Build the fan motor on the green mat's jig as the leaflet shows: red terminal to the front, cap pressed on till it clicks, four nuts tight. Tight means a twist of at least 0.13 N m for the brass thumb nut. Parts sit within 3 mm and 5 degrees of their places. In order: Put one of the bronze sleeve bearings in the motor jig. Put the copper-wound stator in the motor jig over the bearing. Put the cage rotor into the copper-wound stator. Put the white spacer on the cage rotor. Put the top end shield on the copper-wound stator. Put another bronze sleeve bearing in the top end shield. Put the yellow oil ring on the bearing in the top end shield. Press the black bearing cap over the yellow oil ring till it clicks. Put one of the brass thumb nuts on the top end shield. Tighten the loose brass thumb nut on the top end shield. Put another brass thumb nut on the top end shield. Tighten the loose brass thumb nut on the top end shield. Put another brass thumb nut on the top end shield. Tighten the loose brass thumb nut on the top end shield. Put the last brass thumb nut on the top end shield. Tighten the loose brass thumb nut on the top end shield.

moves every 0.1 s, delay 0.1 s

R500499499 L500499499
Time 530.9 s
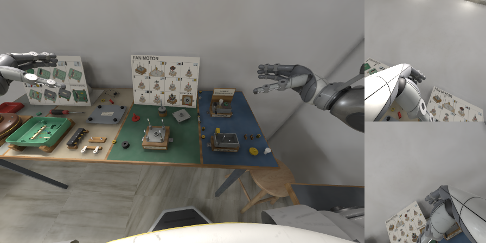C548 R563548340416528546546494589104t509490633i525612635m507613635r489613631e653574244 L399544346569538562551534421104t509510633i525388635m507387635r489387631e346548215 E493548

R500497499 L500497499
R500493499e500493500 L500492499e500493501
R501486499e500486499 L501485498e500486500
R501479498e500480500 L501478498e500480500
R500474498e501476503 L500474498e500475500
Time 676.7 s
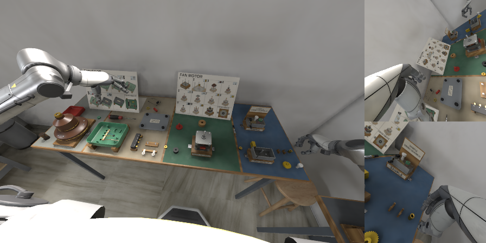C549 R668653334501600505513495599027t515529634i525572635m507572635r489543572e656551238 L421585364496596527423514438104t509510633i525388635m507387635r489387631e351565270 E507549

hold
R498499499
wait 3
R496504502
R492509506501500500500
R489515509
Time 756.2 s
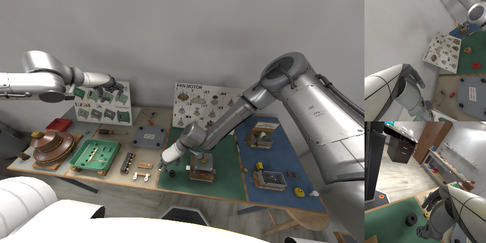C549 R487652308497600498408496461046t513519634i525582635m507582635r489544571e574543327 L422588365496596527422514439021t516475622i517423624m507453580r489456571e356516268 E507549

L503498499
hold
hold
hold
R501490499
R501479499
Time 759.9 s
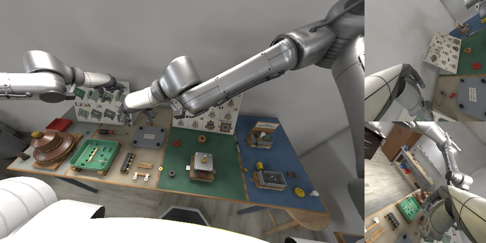C549 R463582322477596515403479486046t513519634i525582635m507582635r489544571e587526322 L423587365496596527422514439021t516475622i517423624m507453580r489456571e356516268 E507549

R533509485494493488500e517561503
R537507479493488489500e513557499
R537504477494486490500e511549497
R534503478495486492500e510541495
R528502482495487494500e506530496
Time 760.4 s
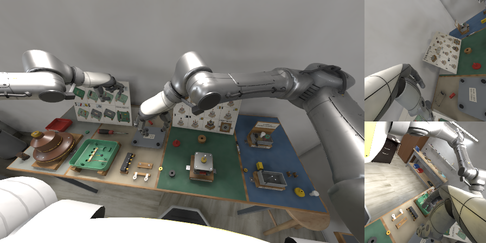C549 R481586313493600504404494472046t513519634i525582635m507582635r489544571e595553322 L422587365496596527422514439021t516475622i517423624m507453580r489456571e356516268 E507549

R520500488496490496500e503519497
R511501493e501511498
hold
R502500498
hold
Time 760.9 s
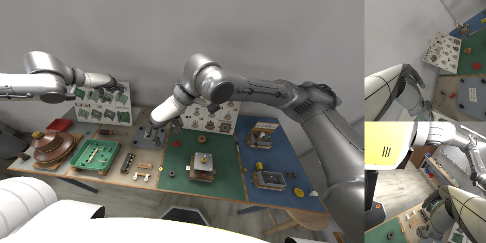C549 R488587309497600499408496462046t513519634i525582635m507582635r489544571e596560321 L422588365496596527422514439021t516475622i517423624m507453580r489456571e356516268 E507549

hold
hold
R501509498
R501519498
R501531498
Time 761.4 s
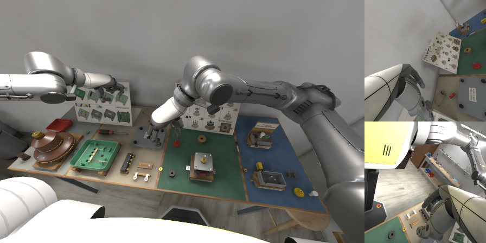C549 R488591309497600498408497462046t513519634i525582635m507582635r489544571e596562320 L422588365496596527422514439021t516475622i517423624m507453580r489456571e356516268 E507549

R501539499
R501545499
R502548499
R502550498
R501550498501499500500
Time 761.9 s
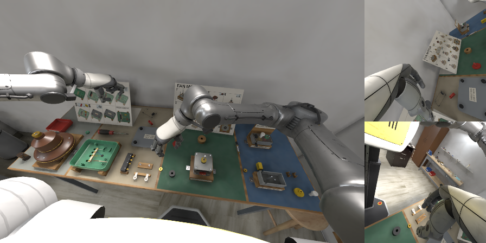C549 R488615309497600498408496462046t513519634i525582635m507582635r489544571e598578315 L422588365496596527422514439021t516475622i517423624m507453580r489456571e356516268 E507549

R501550498
R501550499
R501550499
R501549499
R501542498
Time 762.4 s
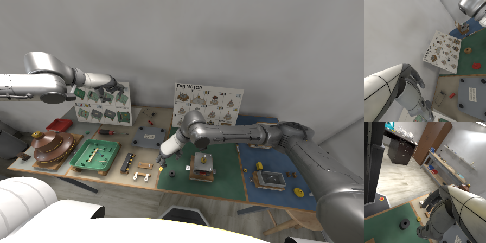C549 R488641309497600498408497461046t513519634i525582635m507582635r489544571e597594308 L422588365496596527422514439021t516475622i517423624m507453580r489456571e356516268 E507549

R501533498
R501521499
R501513499
hold
R501501499
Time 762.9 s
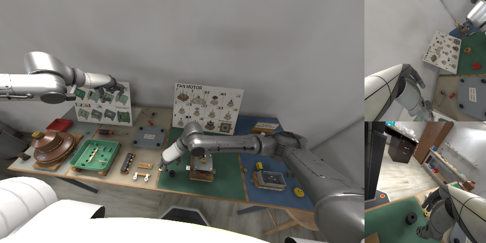C549 R488652309497600499408497461046t513519634i525582635m507582635r489544571e597599305 L422588365496596527422514439021t516475622i517423624m507453580r489456571e356516268 E507549

hold
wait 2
R501504496
R501511492
R500517490500500501500
R500520490
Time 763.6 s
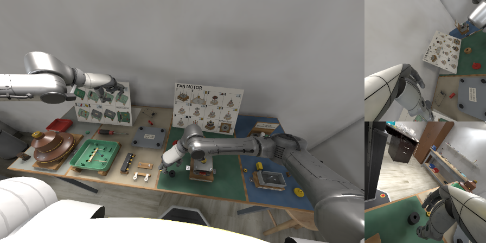C549 R488656307497600499408496461046t513519634i525582635m507582635r489544571e597602303 L422588365496596527422514439021t516475622i517423624m507453580r489456571e356516268 E507549

R500519493
R500517496
R500512499
R501507499
R501503499
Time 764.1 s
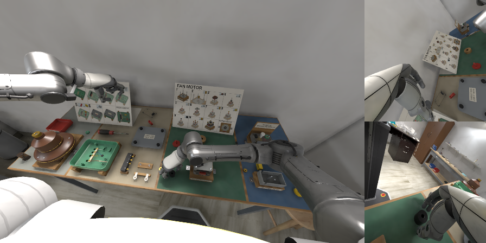C549 R488664305496600499408496461046t513519634i525582635m507582635r489544571e596606300 L422588365496596527422514439021t516475622i517423624m507453580r489456571e356516268 E507549

hold
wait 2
Rt501506500i500497500m500497500
Rt501507500i500496500m500495500
Rt501506500i500496500m500495500
Rt501505500i500496500m500495500
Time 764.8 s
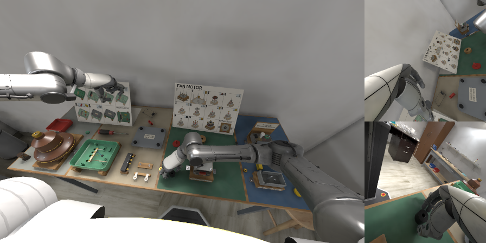C549 R488665305496600499408496461037t514525634i525579635m507578635r489544571e596606300 L422588365496596527422514439021t516475622i517423624m507453580r489456571e356516268 E507549

Rt501505500i500496500m500495500
Ri500496500m500495500
Rt501505500i500496500m500495500
Rt500500499i500501500m500495500
Rt500505498i500499499m500499499
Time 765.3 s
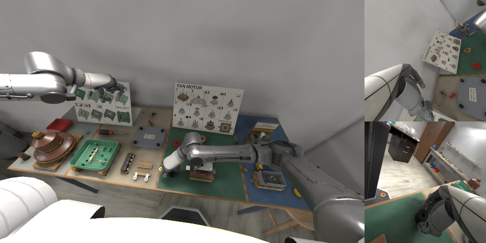C549 R488665305496600499408496461027t515529635i526574635m507572636r489544571e596606300 L422588365496596527422514439021t516475622i517423624m507453580r489456571e356516268 E507549

Rt501512497i499496499m500497498r500500498
Rt501514497i499495499m500496498r500500497
Rt501510498r500500497
Rt500510498i500494499m500494498r500500497
Rt500510497r500500497
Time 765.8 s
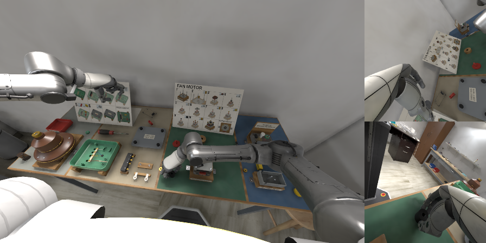C549 R488665305496600499408496461026t515531634i525575635m507572635r489544568e596606300 L422588365496596527422514439021t516475622i517423624m507453580r489456571e356516268 E507549

Rt500511497r500500497
Rt501512497i499494499r500501497
Rt500512497r500501497
R501494499t501512497r500501497
R501486499t501513497
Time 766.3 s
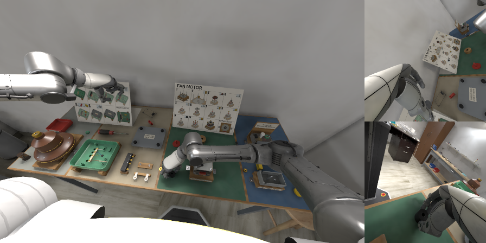C549 R488665305496600499408496461025t515531634i526574635m507572635r489545563e596606300 L422588365496596527422514439021t516475622i517423624m507453580r489456571e356516268 E507549

R503475499501500501500t501513497i499493499m500494498r500501498
R505464499503501502500t501513496i499493498
R512458500506501504500t501513496r500501499
R520457500510500507500t501515496i499492498m499492498
R528459501511500508500t501515496m499492497
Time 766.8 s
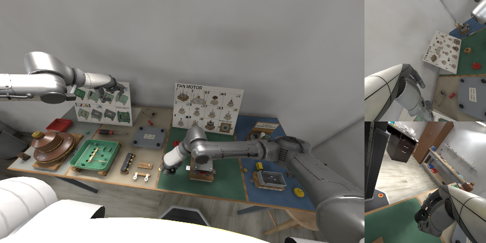C549 R491649306492600505408495461025t515532634i526574635m507572635r489546560e605599300 L423588365496596527422514439021t516475622i517423624m507453580r489456571e356516268 E507549

R534461502510500506500t501515496
R536463503506500502500t501515496m500493497
R535463504503500499500t501515495
R535463505499500497500t501515496
R535464506495500496500t501515496
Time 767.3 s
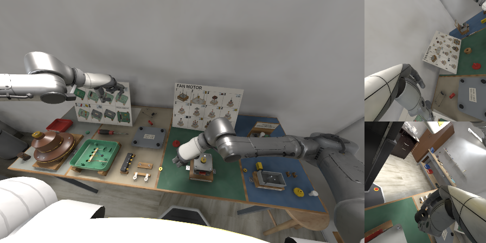C549 R507629308486597518408494461024t515532634i526574635m507571635r489546560e623583296 L422588365496596527422514439021t516475622i517423624m507453580r489456571e356516268 E507549

R537465507491500494500t500515496e522451500
R538467508488500493500t500515496
R532480506488500494500t500515496
R522501504491500496500t500515496
R513515502494500498500t500515496m500494498
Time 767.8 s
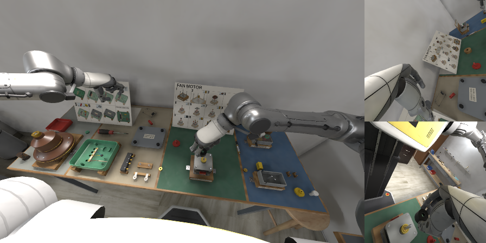C549 R525614311495600502408496461025t515531634i526574635m507571635r489546560e632565294 L422588365496596527422514439021t516475622i517423624m507453580r489456571e356516268 E507549

R506515501t500515496
R502509499t500515496
Rt500515496
Rt500515496
R501499499t500515496
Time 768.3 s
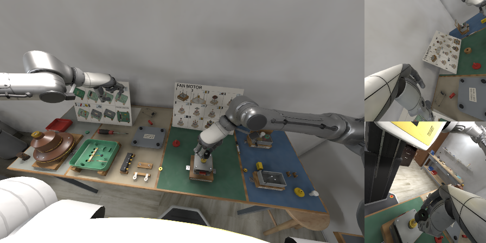C549 R527620311496600498408496462025t515531634i526574635m507571635r489546560e632567293 L422588365496596527422514439021t516475622i517423624m507453580r489456571e356516268 E507549

Rt500515496
Rt500515496
Rt500515496
Rt500515496
Rt500515496i499492498
Rt500515496
Rt500515496
Rt500515496
Rt500515496
Rt500515496
Rt500515496
Rt500515496
R500504499t500515496
R500513500500499500500t500515496
R500516500t500515496
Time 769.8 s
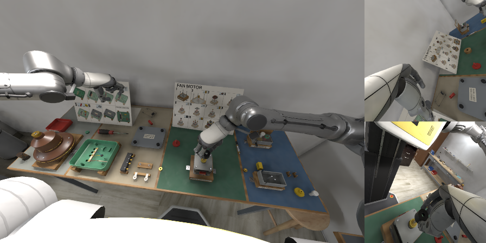C549 R527621312496600499408496462025t515531634i526574635m507571635r489546560e632568293 L422588365496596527422514439021t516475622i517423624m507453580r489456571e356516268 E507549

R501511500t500515496
R501505499t500515496
R501503499t500515496
R501504499t500515496
R501504499t500515496
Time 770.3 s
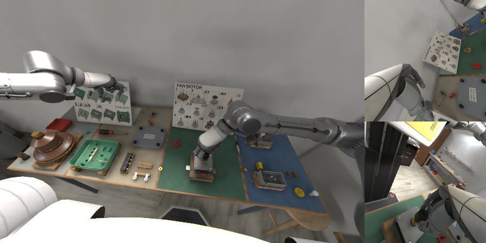C549 R527626312496600498408496461025t515531634i526574635m507571635r489546560e631571293 L422588365496596527422514439021t516475622i517423624m507453580r489456571e356516268 E507549

R500503499t500515496
Rt500515496
R501500498t500515496
R501500498t500515496
Rt500515496
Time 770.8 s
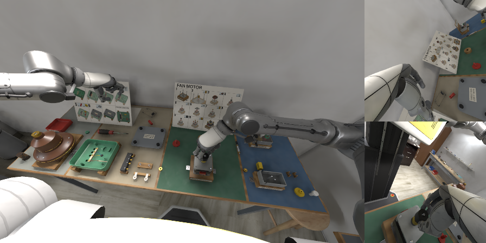C549 R527627312497600498408496461025t515531634i526574635m507571635r489546560e631572293 L422588365496596527422514439021t516475622i517423624m507453580r489456571e356516268 E507549

Rt500515496
Rt500515496
R501502499t500515496
R501507499t499515496
R501511499t499515496
R501512499t499515496
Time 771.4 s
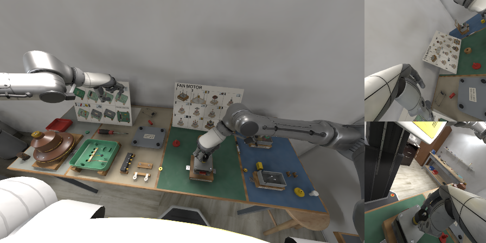C549 R527630312496600498408496461025t515531634i526574635m507571635r489546560e631573292 L422588365496596527422514439021t516475622i517423624m507453580r489456571e356516268 E507549

R501510499t499515496
R501506499t499515496
R501503499t499515496
Rt499515496
R500500498t499515496
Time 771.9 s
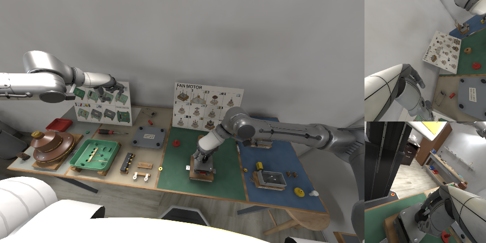C549 R527633312497600498408496461025t515531634i526574635m507571635r489546560e631575292 L422588365496596527422514439021t516475622i517423624m507453580r489456571e356516268 E507549

Rt499515496
Rt499515496
Rt499515496
R501500499t501524492i498487496m500490496r500500501
R501501499t502533487i498483494m499486494
R501502499t502533486i498482494m499485494
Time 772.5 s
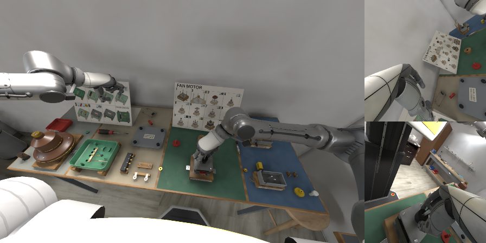C549 R527633312497600498408496461024t515532634i526573635m507570635r489546561e631576292 L422588365496596527422514439021t516475622i517423624m507453580r489456571e356516268 E507549

R501502499t502534486
R501503499t502534486i497482494r500500499
R501503499t502533486
R501505499t502533486
R501505498t502533486i497481494
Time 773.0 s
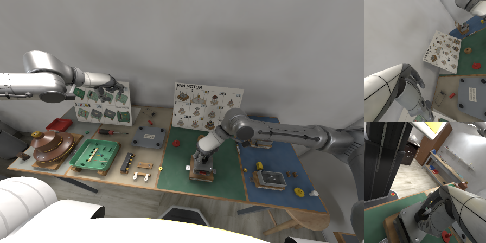C549 R527635312496600498408496461023t516532634i526573635m506569634r489546560e630577292 L422588365496596527422514439021t516475622i517423624m507453580r489456571e356516268 E507549

R501504498t502533486
Rt502533487
Rt502533487
Rt502533487
Rt502533487
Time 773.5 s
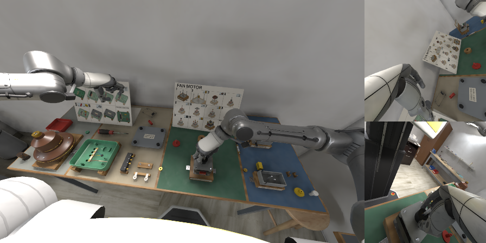C549 R527636312496600499408496461022t516533634i526573635m506569634r489546560e630577292 L422588365496596527422514439021t516475622i517423624m507453580r489456571e356516268 E507549

Rt501533487
Rt501533487
R501501498t501533487
R501496498t501533487
R501494498t501533487
R501496499t501533487
R501500499t501533487
R501502498t501533487
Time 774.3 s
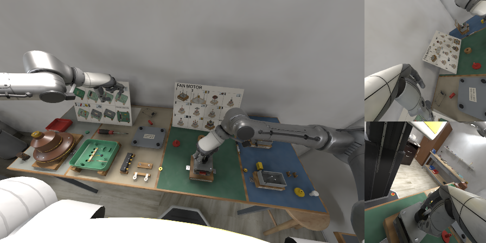C549 R527634312497600498408496461022t516532634i526573635m506569634r489546560e630576292 L422588365496596527422514439021t516475622i517423624m507453580r489456571e356516268 E507549

R501504498t501533487
R501507499t501533487
R501507499t501533487
Rt501533486m500487495
Rt501533487
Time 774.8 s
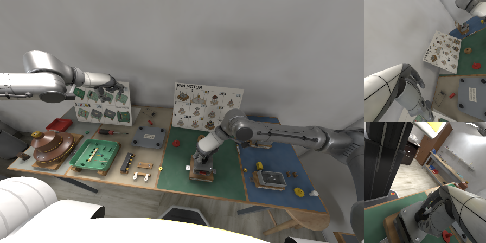C549 R527636312496600499408496461022t516532634i526573635m506569634r489546560e630577292 L422588365496596527422514439021t516475622i517423624m507453580r489456571e356516268 E507549

Rt501533487
Rt501533487
Rt501533487
Rt501533487
Rt501533487
R501502498t501533487
R501499498t501533487i496480494
R501497498t501533487
Rt501533487
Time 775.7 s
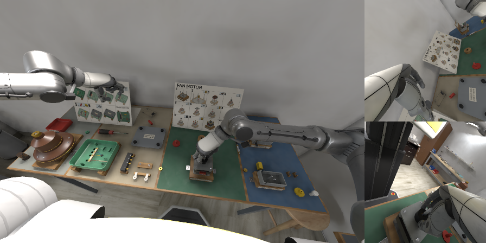C549 R527635312497600498408496461023t516532634i525573635m506570635r489546560e630577291 L422588365496596527422514439021t516475622i517423624m507453580r489456571e356516268 E507549

Rt501533486
Rt501533486i498480493
Rt500533486
Rt500533487
Rt500533487
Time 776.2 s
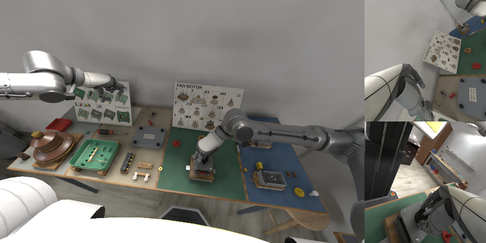C549 R527635312497600498408496461023t516532634i526573635m506569635r489546560e630577291 L422588365496596527422514439021t516475622i517423624m507453580r489456571e356516268 E507549

Rt500517495i498490498m500493498
Rt500500499i499500500m500500501
Rt500499500i500501500m500501500
hold
Rt500501500i500501500m500501499
Rt500500499
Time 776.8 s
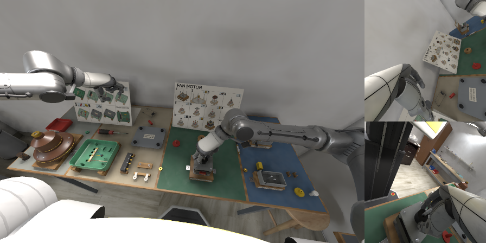C549 R527635312497600498408496461028t515529634i526575635m506572635r489546560e630577291 L422588365496596527422514439021t516475622i517423624m507453580r489456571e356516268 E507549

Rt499496500i500505500m500505500r500500501
Rt498490500i500508500m500510500r500498505
R501499499i500507500r500499506
Rt499495500m500504500r500499506
Rt500499500i500500501r500499506
Ri500498500
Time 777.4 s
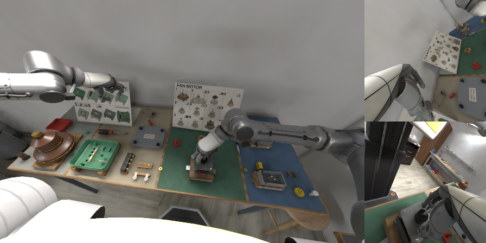C549 R527635312497600498408496461046t514520634i526584635m506581635r489545567e630577292 L422588365496596527422514439021t516475622i517423624m507453580r489456571e356516268 E507549

Rr500499503
hold
hold
R501493499
R501486499
R501475499
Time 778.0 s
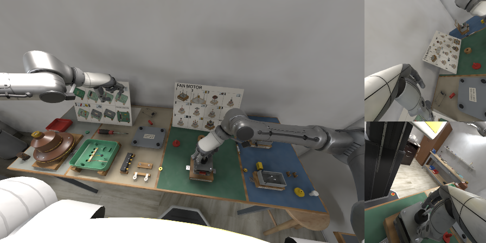C549 R527633312496600498408496461045t514520634i526581635m506581635r489543571e631575292 L422588365496596527422514439021t516475622i517423624m507453580r489456571e356516268 E507549

R500469499
R500469498e502478506
R501475498
R501485499
R501495499500500500500
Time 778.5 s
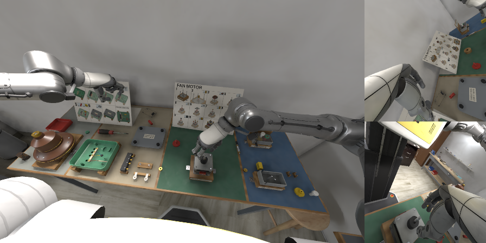C549 R527620312497600499408496461045t514520634i526581635m506581635r489543571e632566294 L422588365496596527422514439021t516475622i517423624m507453580r489456571e356516268 E507549

hold
hold
R500499499
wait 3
Rt500499500i500501500
Rt499493501i498509502m500490496
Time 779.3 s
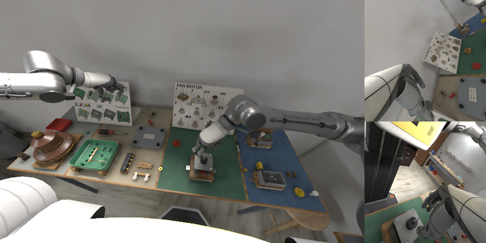C549 R527619312497600499408496461045t514520634i526582635m506581635r489543571e632566294 L422588365496596527422514439021t516475622i517423624m507453580r489456571e356516268 E507549

Rt497482502i495518502m499474478
Rt496477500i493525499m500468456
Rt497479497i494520497m501480459
Rt498487497i496511497m501496476
Rm501498491
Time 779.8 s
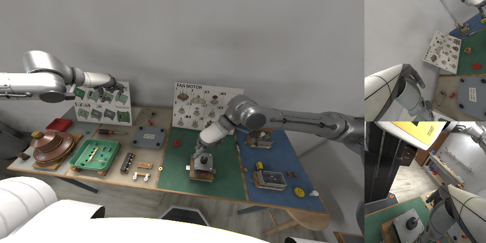C549 R527619312497600499408496461071t509492633i517611635m506548587r489543571e632566294 L422588365496596527422514439021t516475622i517423624m507453580r489456571e356516268 E507549

Rm500499494
Rm500499495
hold
B500498504
B501489516
